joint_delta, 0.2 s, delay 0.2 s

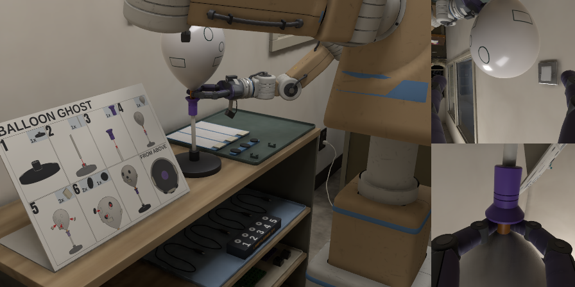R joints 63 17 -118 52 47 24 -2, 543 -5 218, 42 91 5, -91 42 -2, 9, tips 0 -12 145, 0 13 146. L joints 102 62 -85 126 -35 -2 16, 445 130 431, 52 -74 -42, 82 57 0, 126, tips 0 75 146, 0 -74 147. Torso joints 537. Base. Camera -241 1013 560, 53 -77 -36, -82 -57 0

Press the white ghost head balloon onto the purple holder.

R488494504481496510502491t500521489i500468482 L500498500496500502499500 B500500500
